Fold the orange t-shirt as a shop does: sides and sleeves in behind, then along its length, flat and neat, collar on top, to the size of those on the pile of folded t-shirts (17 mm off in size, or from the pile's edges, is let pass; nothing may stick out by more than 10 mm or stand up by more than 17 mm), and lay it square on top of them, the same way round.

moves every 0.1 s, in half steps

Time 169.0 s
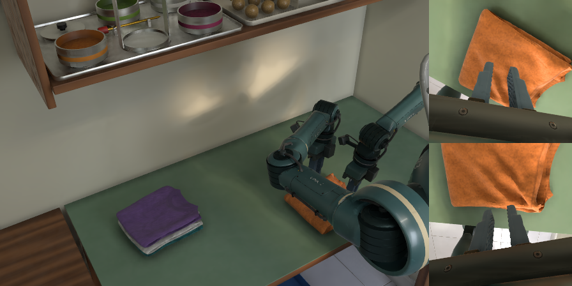C536 R594745511487599508571504571020e663664539 L569745530489598485570518569022e537688473

R509496504495520503500 L494496482504522499500
R512496503495524503500 L493494480504526499500
R512494503493528504500 L493494478504530499500
R512494503491530504503 L494494476504532499500
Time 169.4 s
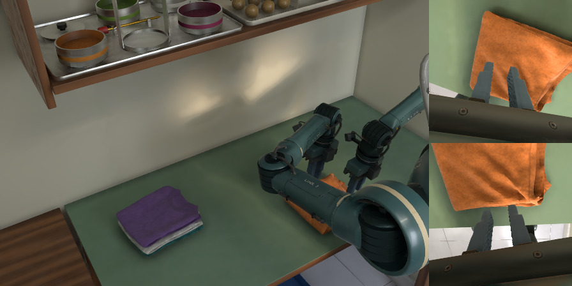C536 R596744511486599506582508557023e667665540 L567744526488599491582515555022e531688470

R514494503491532504500 L494494476504532499503
R514494503493532504500 L494494474506534500500
R512492503493532504500 L494494474506534500500
R512492503493532502503 L496494474504532499500
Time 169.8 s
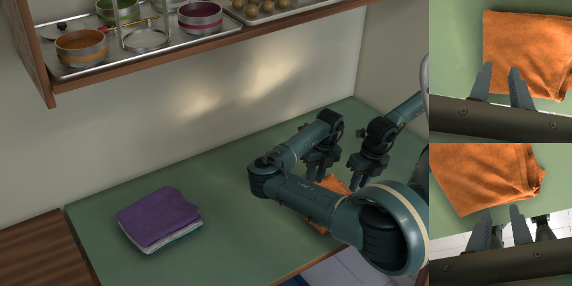C536 R599743512484599503592514536026e672665540 L566743520487599499593513534025e524687465

R511494505491532502500 L496494476505532497500
R511494505491532504500 L496494476505534497503
R512492503493530504500e523498499 L498492477506534500500
R512492503493530504503e521494497 L499492477506534500500
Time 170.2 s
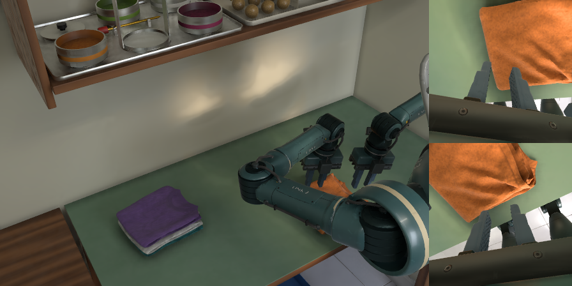C536 R601741513483598501598517512029e677666540 L566741515488599506599511511028e519686460

R510494502493532504500 L499494477504532499500
R508494502491532504500 L499494477504532499500
R508492502491530504500 L501490480507532498500
R510494502493532504503 L503492478505534497503
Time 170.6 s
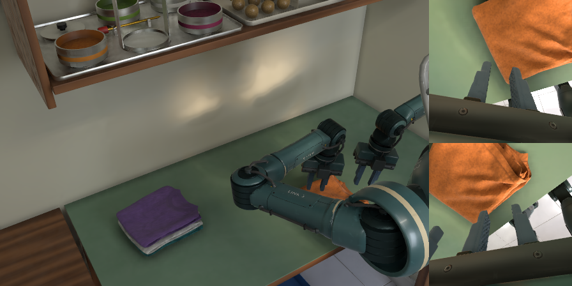C536 R603740514480598499597520488032e681666540 L566740511492599513599510487028e514686455

R510494502493532504500 L505494479504534499500
R508494502491532504500 L505494481506532500505
R508494502491530504500 L505494481507532498500
R508492502493530502504 L505494479505534497500
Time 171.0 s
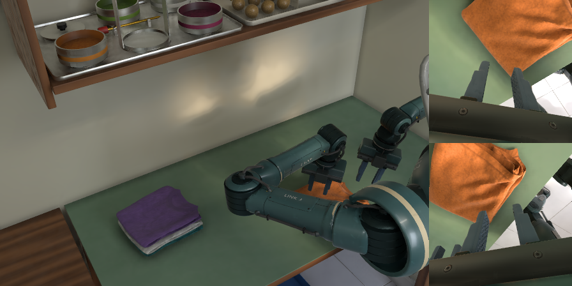C536 R605738514477597499591521465035e686667539 L567738506496598519593510464033e510685450

R506492500493532502500 L507494479504534499500
R506492501493532504500 L509492480504534499500
R506494501491532504500 L509492480506532500500
R506494501491532504503e513496497 L509494480506534500503
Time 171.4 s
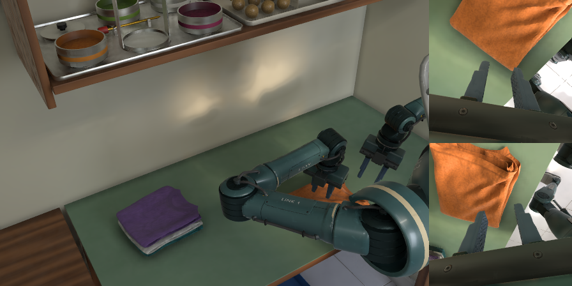C536 R606737514475597499580520443039e689667539 L569736502502597523581511442033e508685445

R506492501493532504500 L509494480505534497500
R506492501493530504500 L509494482505532497504
R504496499493528504500 L510494484504530499500
R504494501493526502500 L510494484504528499500
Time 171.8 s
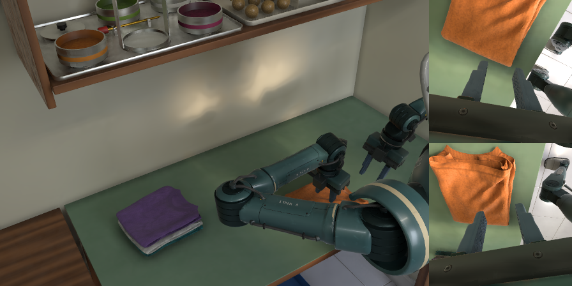C536 R607735514472596499565518426042e692667538 L571735498509596525565513425037e505684441

R504494501493522502500 L508494485504524499500
R502496500495518503503 L507496487504518499500
R502498500498514501500 L506496491502516499500
R502498500498512501500 L504498493502512499500
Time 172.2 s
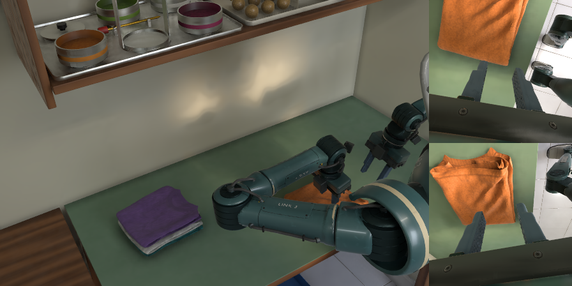C536 R608734515470596500553516417045e694668538 L573734496514596526553515417037e504683438

R502498500498508501500 L501498496502508500500
R500500500498504500500 L500500498500504500500
R500500500500502500500
L500500500
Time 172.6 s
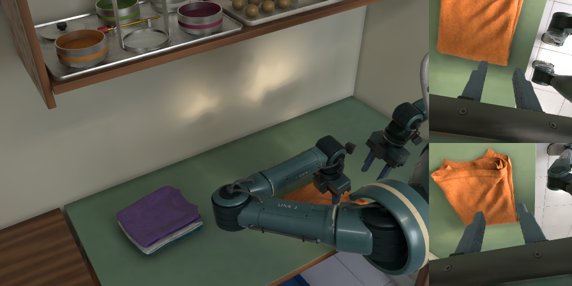C536 R608734515470595500549516415045e694668538 L573734495515595526550515415037e504683437

L500500498500500500500
hold
Re500496500 Le500498502
R500508500 L500508500
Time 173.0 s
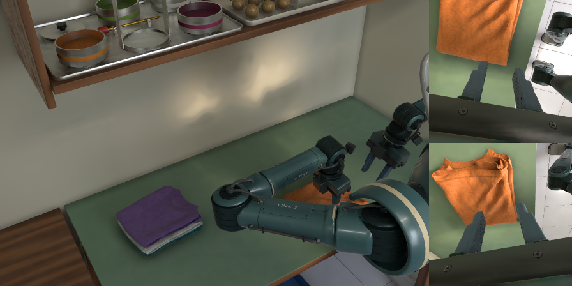C536 R608734515470595500549516414045e695667538 L573734495515595526550516415037e504683437

R500522500e500520500 L500522500e500520500
R500538500e500538500 L500538502e500536500
R500552500e500550500 L500552502e500548500
R500552500e498550500 L500552502e500550500
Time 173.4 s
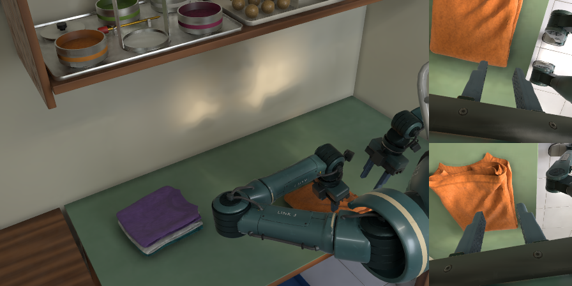C536 R608742515470595500549516415045e694674538 L573742495515595526550515415037e504690437

R500548500e500546500 L500548500e500548500
R500548500e500546500 L500546500e500546500
R500546500e500546500 L500544500e500546500
R500544500e500546500 L500544500e500544500
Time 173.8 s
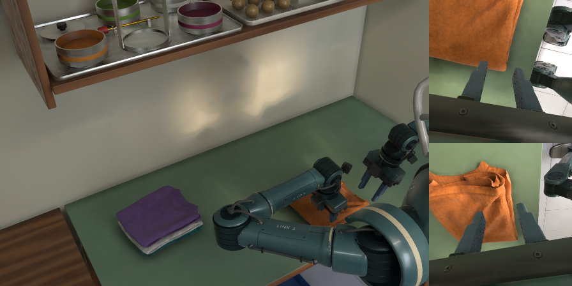C536 R608752515470595500549516415045e694684538 L573752495515595526550515415037e504700437

R500542500e500544500 L500544498e500544500
R500534500e502538499 L500534500e500540500
R500518500e502524499 L500518500e500524502
L500504500
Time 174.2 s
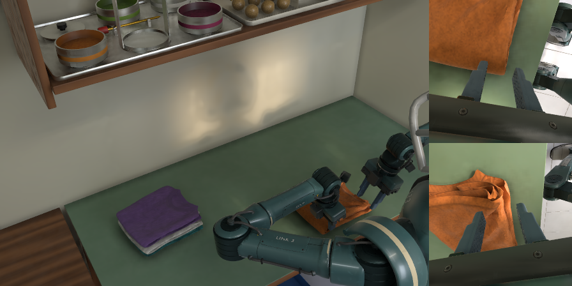C536 R608759515470595500549516414045e695692538 L573759495515595526550515415037e504708438

hold
hold
hold
L500504500
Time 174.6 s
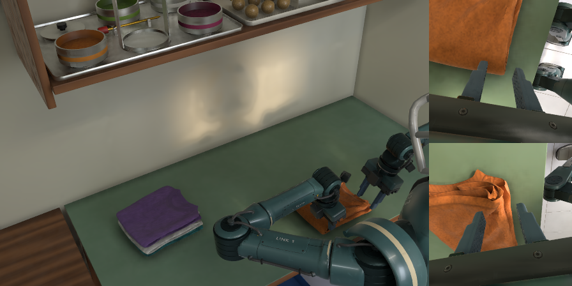C536 R608759515470595500549516415045e695692538 L573759495515595526550515415037e504708438

R502506500 L500508500
R502512500 L498512501
R503522503 L496520501
R503526505 L494528500
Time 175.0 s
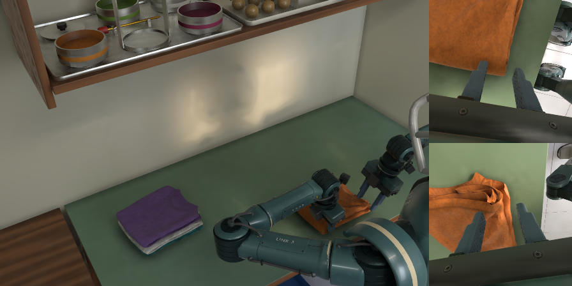C536 R608761515470595500549516415045e695693538 L573761495515595526550516415037e504709437

R503524503 L496526501
R503516503 L498518501
R502508500 L500508500500502500500
hold
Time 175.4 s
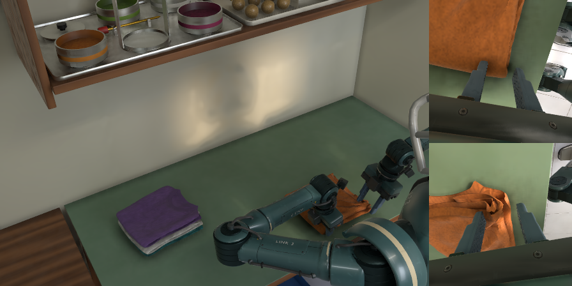C536 R609765515470595500549516415045e695695538 L572765495515595526549515414037e504711436

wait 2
L500500500
R498502501 L500502500
R498504501 L500504500
R498506500 L502506500
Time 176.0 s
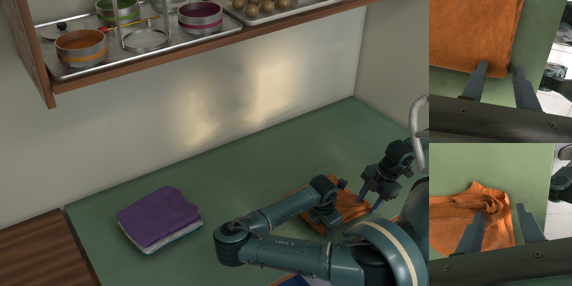C536 R609766515470595500550516415045e695696538 L572766495515595526549515414037e504711436

R500506500 L501506502
R500504500
R498504500 L500504500
R498504500 L500506500
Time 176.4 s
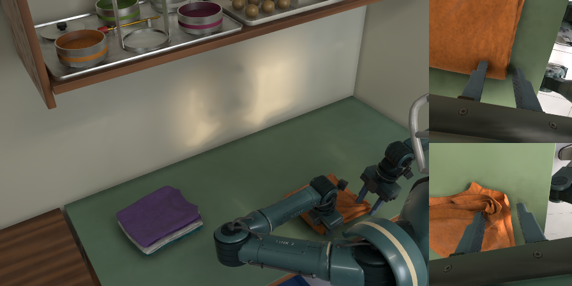C536 R608767515470595500550516415045e694696538 L572767495515595526549515414037e504712437

R500506502 L501506502
R500504502 L501504502
R498504500 L500504500
R498504500 L500504500
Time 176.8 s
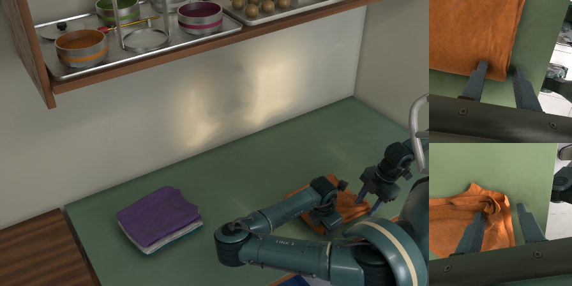C536 R608767515470595500549516415045e694697538 L572768496515595526549515414037e504712437

R498506500 L500506502
L501506502
R498504500
R498504500 L500504500
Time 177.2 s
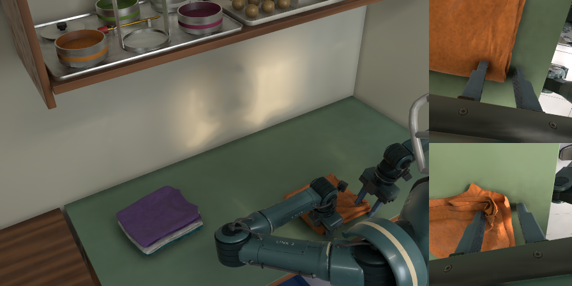C536 R608768515470595500549516415045e693697538 L572768496515595526549516414037e504713437

R500506500498500500500 L500504500
R500506500
L501504502
hold
hold
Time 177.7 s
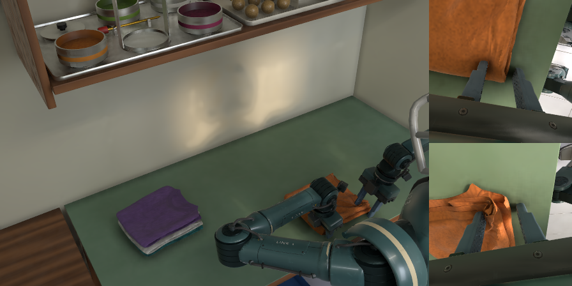C536 R608768515470595500549515414045e693697538 L572769496515595526549515414037e504713437

hold
hold
R498504501502500500495 L500504502502500500496
R497504503 L499504504504500501500
R497504505503500503495 L499504506504500501492
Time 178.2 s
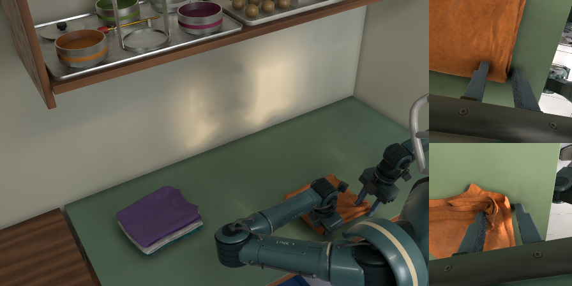C536 R607768516470595501549516415036e693697538 L572769496514595527549517414029e504713437

R496504507505502503500 L499502506504500501500
R497504505505502503493 L499502506505500503495
R496504507507500504500 L499504506505498503500
R496502509507500504495 L499504506505500503495
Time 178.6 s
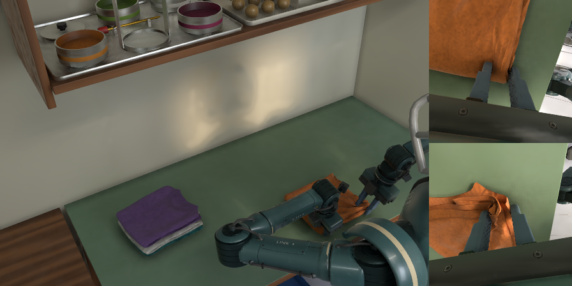C536 R607768517467594505549521415025e693698538 L572769497512594531549521415021e504713437

R496502507507500504500 L497504505507500504500
R496502507509500504494 L497502505509500504495
R496504507511500507500 L496502507511500505500
R497502505511500507495 L497504505511500505496
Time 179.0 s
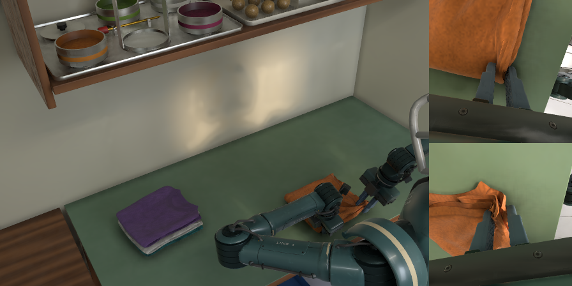C536 R606768518464593511548528417015e694698538 L571769498509592537547529417012e504714437

R496502507513500507500 L497504505511500507500
R496502507509500504495 L497502505509500504496
R496502507 L496502507
R497500505500500500495 L497502505502498500497
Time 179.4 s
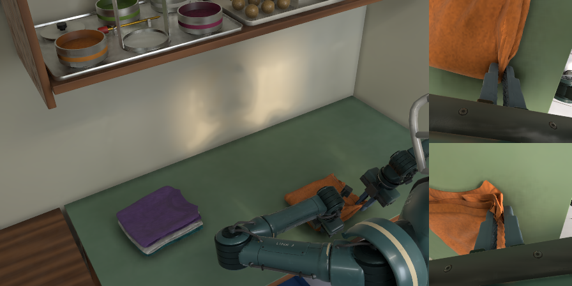C536 R606768519461591516547534419009e694699538 L571768499507591542547534418007e504714436

R497500505 L497504505
R499504506 L497504503
R499504504
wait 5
L497506503
L497504503
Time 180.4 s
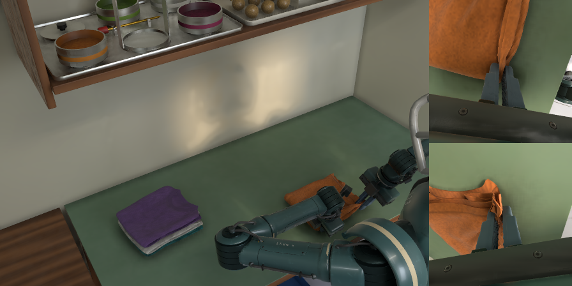C536 R605768519461591515547534418008e694699538 L571769499506591542547534419006e504715436

hold
hold
hold
hold
hold
hold
L497506503
hold
L498504501
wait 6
L497506503
hold
L498504501
hold
L497504503
hold
hold
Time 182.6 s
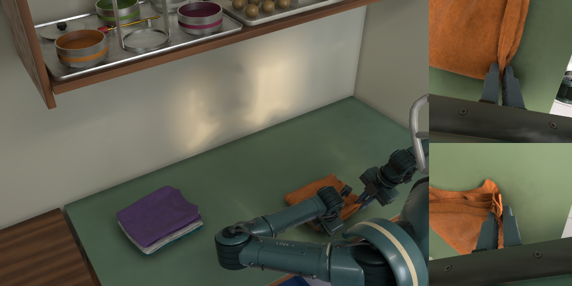C536 R605768519461591515547534418008e694699538 L571768499506591542547534419006e504715436

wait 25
R499502504 L497502503498500501500
R497498505 L497498505
R496490507499500498500 L496490507496500499500
R496482509497500497500 L494484509497500497500
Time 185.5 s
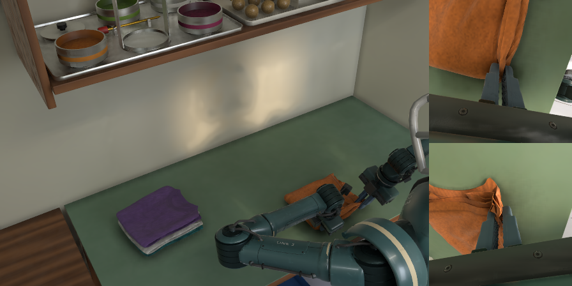C536 R605767520462591515547533418008e694698538 L571767500507591540547533418006e504714437

R495474511495500497500 L493476513495500497500
R493470513493500496500 L492470515492500498500
R492468517493500496500 L492468517492500498500
R489470518493500496500 L491470518493500496500
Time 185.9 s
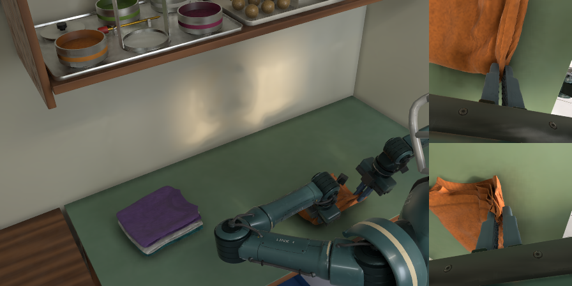C536 R604761522464593510548528417008e694695538 L569762503509593536547528417006e504710438

R488472522493500496500 L488472522493500496500
R488476522493500496500 L488474524493500496500
R485476525493500496500e483480502 L487476526491500496500
R485478527493500496500 L485478527491500496500
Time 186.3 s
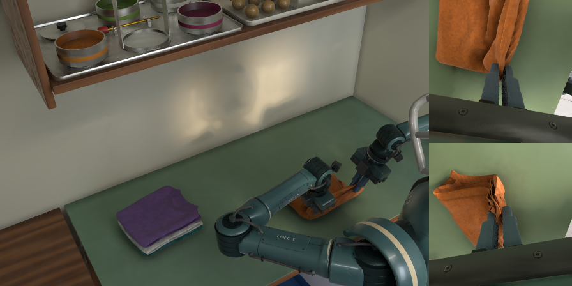C536 R601756527467594505549522415008e692691538 L566756507512595530548521415006e505707440

R485482529493500496500 L485480529493500496500
R485484527493500496500 L485484529493500496500
R486486523495500497500 L487488526
R489490520497502497500 L488490522496500499500
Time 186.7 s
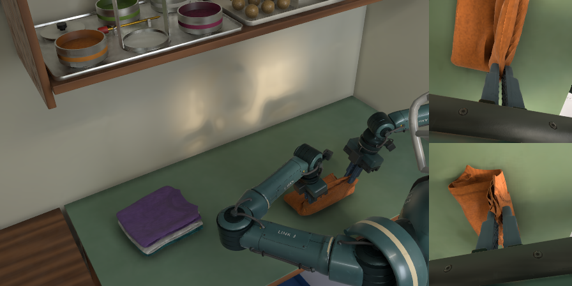C536 R597752533470595500549516414008e688690539 L563752513515596526549516414006e506705443

R492496515497500497500 L492494515496500499500
R496498509 L496496509
L497500503
R500500502
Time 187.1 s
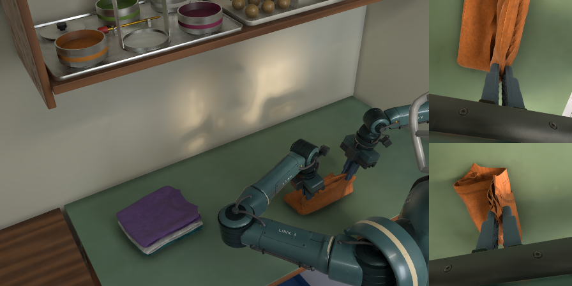C536 R596751535471596499550514414008e686690539 L562751515515596524549514414006e507704444

hold
R500500500
hold
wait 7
B506500500
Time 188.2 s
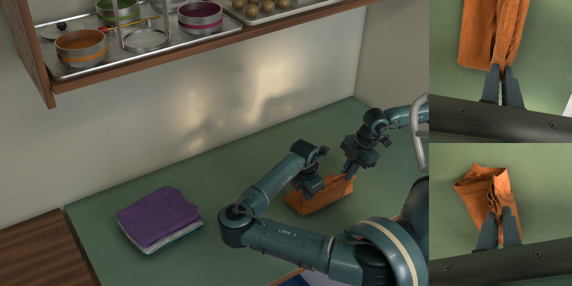C536 R596751535471596499549514414008e686690539 L562752515515596524549514414006e506704444

B519500500
B535500500
B547501500
B553501499
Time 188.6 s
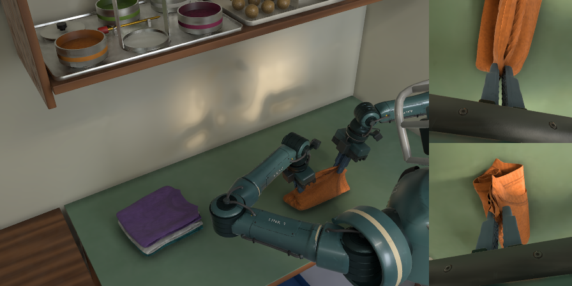C536 R590751546471596499549514414008e680690550 L556752526515596524549514414006e500704455

B552501499
B544500500
B529500500
B512500500
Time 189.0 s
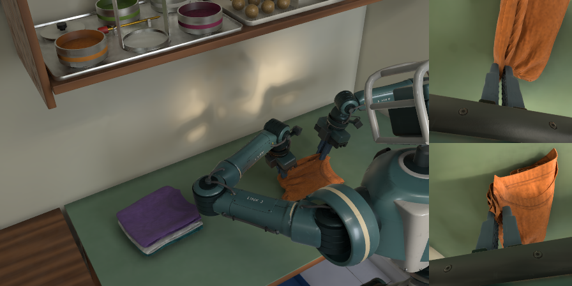C536 R580752563471596499549514414008e671690566 L546752543515596524549514414006e491704471

hold
hold
hold
hold
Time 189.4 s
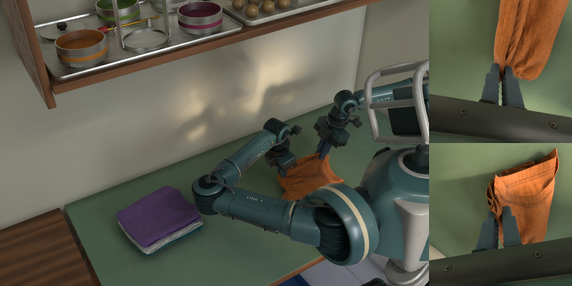C536 R581751562471596499549514414008e671690566 L546752543515596524549514414006e491704471

hold
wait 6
R500500502 L500500502
R497500503498500500500 L497498505498500500500
R494498509496500499500 L496498509497500497500
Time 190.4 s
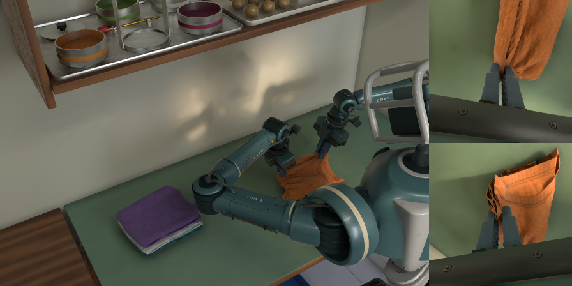C536 R580751563471596498549513414008e671690566 L546751543515596523549513414006e491704472

R493496513495500497500 L493496513497500497500
R489496518495500497500 L491498518495500497500
R488498522493500496500 L488496524493500496500
R487498528491500496500 L487498526491500496500
